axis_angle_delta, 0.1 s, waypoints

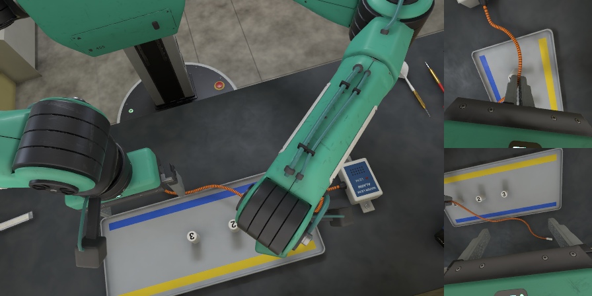R 578 4 204, 0 0 -100, 0 -100 0, 110. L 641 209 72, -14 13 -98, 89 -43 -18, 5. Camera 734 146 661, -41 0 -91, 25 96 -11

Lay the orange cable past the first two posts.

right position: 0.0 0.1 0.0; rotation: 0.81 -0.51 -0.29 0.1
left position: 1.8 0.5 -0.9; rotation: -0.83 0.07 -0.55 7.3; gripper: 0.0
